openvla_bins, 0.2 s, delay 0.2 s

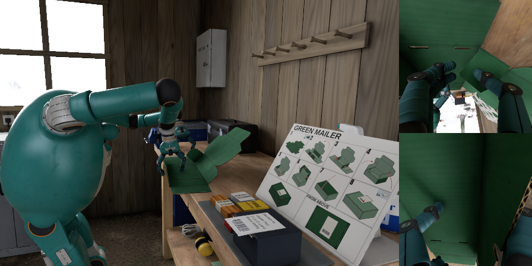R -128 175 1200, 7 96 28, -98 12 -18, 74, tips 0 -47 145, 12 44 146, -12 44 146. L -65 103 1337, 29 88 -38, 94 -19 28, 29, tips 0 22 144, 12 -24 146, -12 -24 147. Base. Camera 375, 1 -99 -16

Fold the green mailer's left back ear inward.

128 128 128 128 128 128 119 128 128 128 128 128 128 128 128 128 142 139 121 130 128 129 63 128 129 128 128 128 128 128 128 128 128 128 128
